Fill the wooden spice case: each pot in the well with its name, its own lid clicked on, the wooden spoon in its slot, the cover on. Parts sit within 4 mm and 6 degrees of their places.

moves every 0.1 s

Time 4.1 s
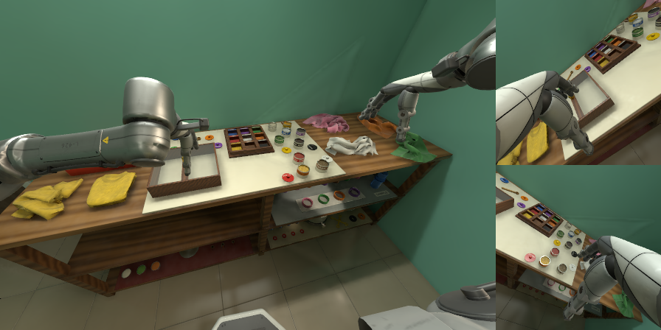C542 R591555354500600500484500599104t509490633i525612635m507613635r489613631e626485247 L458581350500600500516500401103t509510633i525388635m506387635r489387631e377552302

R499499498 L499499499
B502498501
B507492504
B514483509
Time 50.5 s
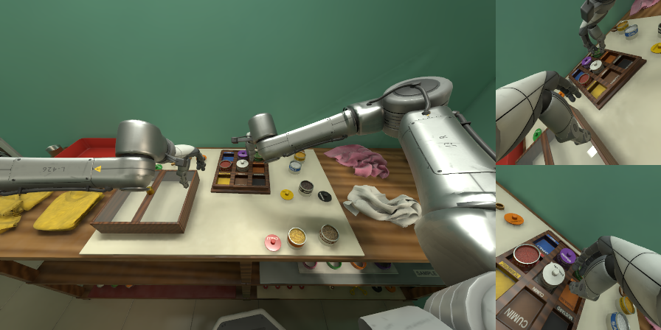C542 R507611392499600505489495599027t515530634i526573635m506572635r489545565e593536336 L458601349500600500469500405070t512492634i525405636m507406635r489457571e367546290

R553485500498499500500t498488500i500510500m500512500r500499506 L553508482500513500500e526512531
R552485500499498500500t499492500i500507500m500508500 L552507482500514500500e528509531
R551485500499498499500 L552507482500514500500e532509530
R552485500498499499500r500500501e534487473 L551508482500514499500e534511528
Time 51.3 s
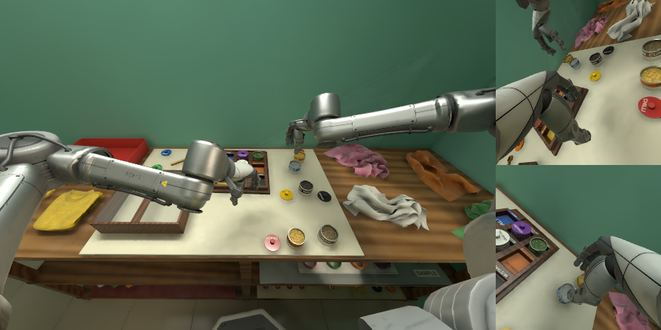C542 R550600392499600501485499599050t513518634i526583635m507583635r489543571e623526313 L501608335500600500434500425070t512492634i525405636m507406635r489457571e395554314

R534493500 L550507482500515500500
R523498499 L550507482500514500500
R513500499 L550507482500514499500e544507515
L550507482500514499500e545504513
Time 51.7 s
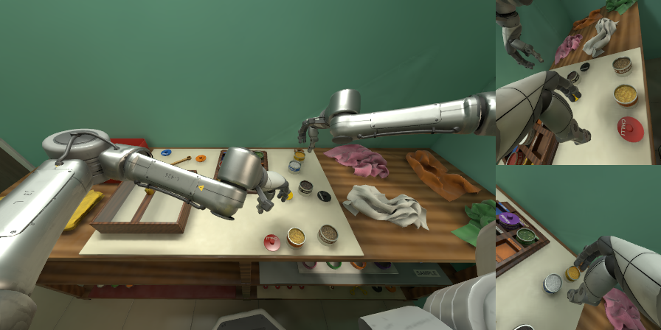C542 R561599393499600501485499599050t513518634i526583635m507584635r489543571e628525307 L522611328499600500420499440070t512492634i525405636m507406635r489457571e413557322

L550507482500514499500e545506510
L550507482500513499500e546505508
R499499499 L550507482501513499500
L550508482501512499500
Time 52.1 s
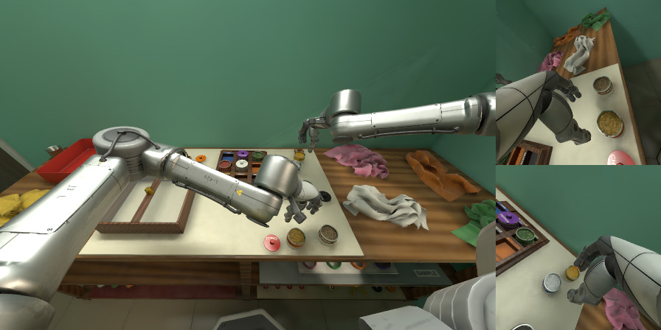C542 R561599393500600501485499599050t513518634i526583635m507584635r489543571e628525307 L544615320499600500410499457071t512493634i525405636m507406635r489457571e434558325

L547507484500511499500
L542508485500510499500
L533508488500507499500
L523508492500505499500
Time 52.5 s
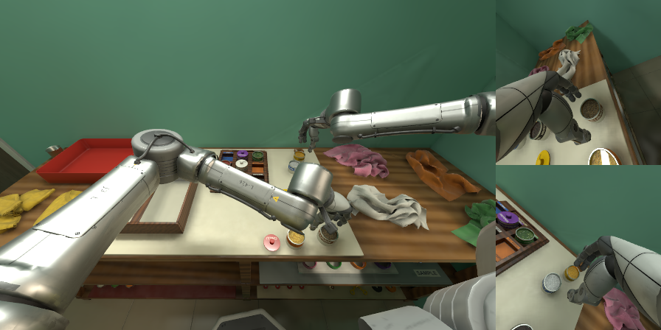C542 R561598393499600501485499599050t513518634i526583635m507584635r489543571e628525307 L562618314499600500404499471071t512493634i525405636m507406635r489457571e451560325

L513506496
hold
L500500499
hold
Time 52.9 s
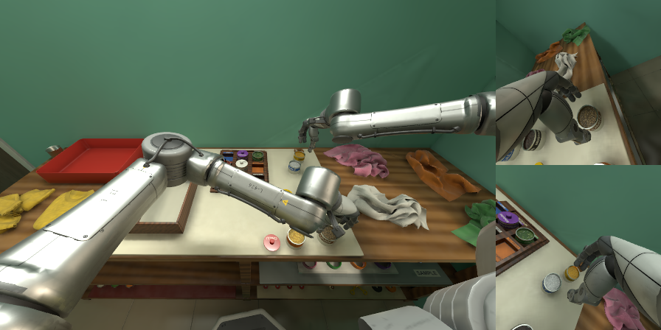C542 R561598393500600501485499599050t513518634i526583635m507584635r489543571e628525307 L565620314499600500404499473071t512493634i525405636m507406635r489457571e454562324

hold
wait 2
R498499498 L498499499
hold
hold
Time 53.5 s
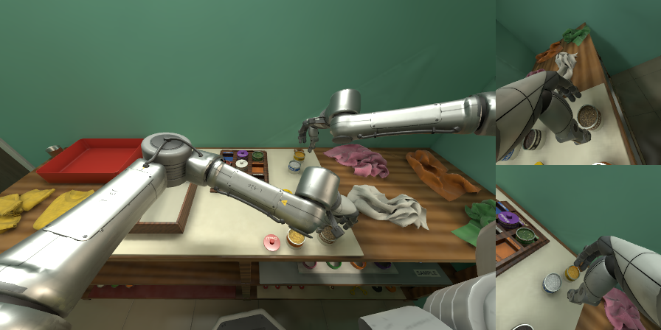C542 R561599393499600501485499599050t513518634i526583635m507584635r489543571e628525307 L565620314500600500404500473071t512493634i525405636m507406635r489457571e454562324

hold
R501507507t500498500i500502500m500502500 L499510498t500498500i500501500m500502500
R503516518499501500500t499495500i500506500m500506500 L499519498t501495500i500504500m500505500
R506527529499502500500t499492500i500509500m500509500 L499520499t501492500i500508500m500508500
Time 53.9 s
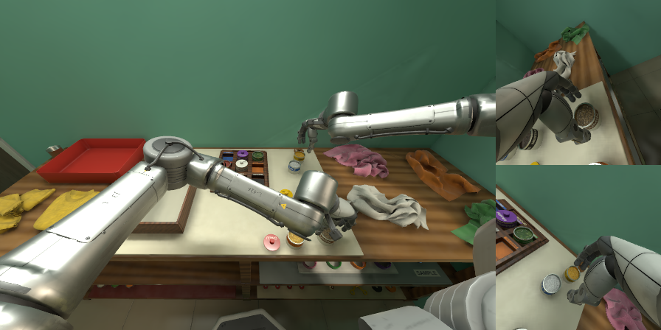C542 R561602396499600500485500599054t513516634i526586635m507586635r489543571e626527310 L565624313500600500404500473067t512491634i525407636m507408635r489457571e454565324

R508532536500503499500t499491500i500509500m500509500e483518524 L499514500t502490500i500510500m500510500
R509533534501503499500t499494500e482518523 L499509500t502490500i500510500m500506500
R507529529501503500500 L499504499t500497500i500505500m500505500
R505524520 Lt500501500i500501500m500501500
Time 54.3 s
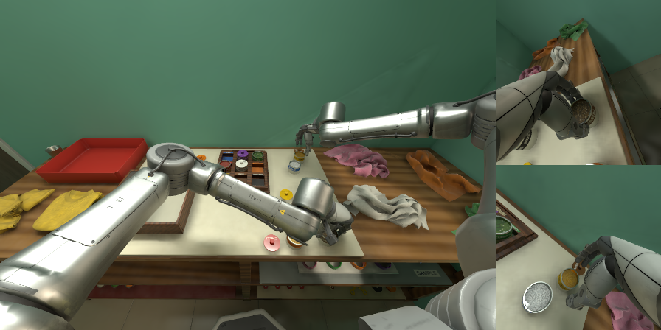C542 R564614409500600499488501599071t512508634i526594635m507594635r489543571e620534318 L565629313500600500404500473049t513482634i525416636m507416635r489457571e454568323

R502516511 Lt500495499i500503499m500503499r500500499
R501508504 Lt501487498i500506499m500506499r500500497
L499497499t501483497i499508499m500507498
L497489500t501484497i499508499r500500497e497490502
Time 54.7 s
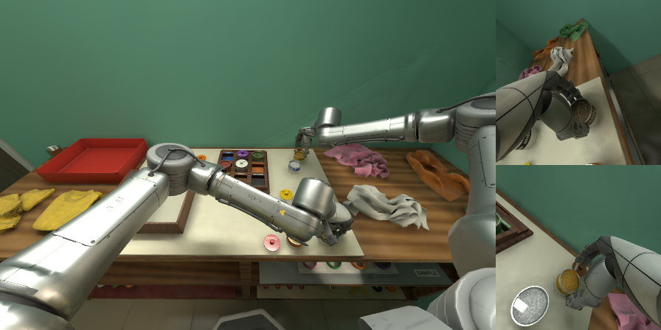C542 R565620414500600499490501599071t512507634i526595635m507595635r489543571e618537320 L565629313500600500404500473047t513481634i526417635m507418635r489457569e454568323

L493480504500499499500t501483497i499511499m499509498r500500497e492482504
L481477514500497499500t501483497r500500497e480481505
L468478524500496500500t501483497r500500497e467483505
L459483532500495500500t501483497m500508498r500499497e459486503
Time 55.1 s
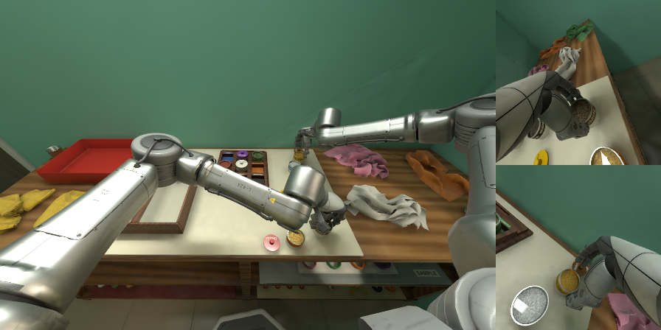C542 R565621414500600500490500599071t511507634i526595635m507595635r489543571e618538321 L558621319500600500405500469046t513481634i526418636m506419635r489457565e445562325

R499499499 L456488534500494500500t501483497r500499497e456488501
L455491535500494501500t501483497r500499497
L455491535500494501500t501483497r500499498
L456490535500494500500t501483497
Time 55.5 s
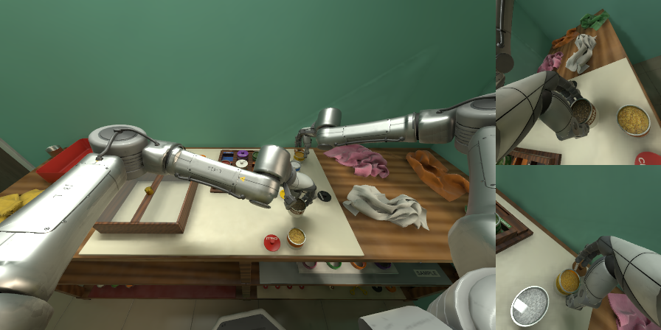C542 R566620414500600500490500599071t511507634i526595635m507595635r489543571e618537320 L540616334500600500408500461046t513481634i526418636m506419635r489455561e427557325

L455491534500493500500t501483497r500498499
L455492534500493501500t501483497
L455492534500493501500t501483497e469486492
L456492535501494500500t501483497e469486490
